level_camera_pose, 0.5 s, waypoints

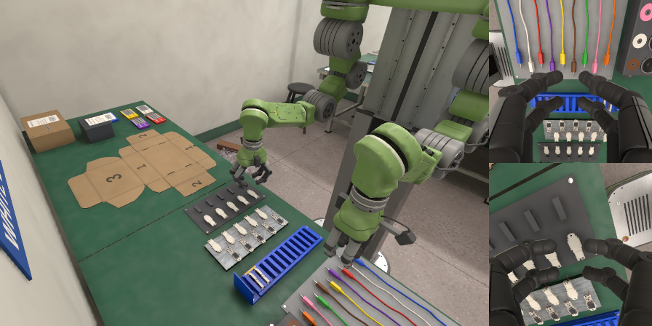R 32 578 685, -2 100 1, 94 1 35, 27, tips 19 -21 131, 18 21 131, -18 22 131, -18 -22 131. L 224 473 339, 0 100 0, -75 0 -66, 18, tips 18 17 147, 18 -17 146, -18 -17 146, -18 17 146. Base. Camera 636, 1 59 81, 100 -2 0
R508644421498600501594501535027t500500500i500500500m500500500r500500500 L556618335500600500425500434018t500500500i500500500m500500500r500500500 B500500500

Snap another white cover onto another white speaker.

R507646424500600501575500566027 Li500499500m500499500r500501500
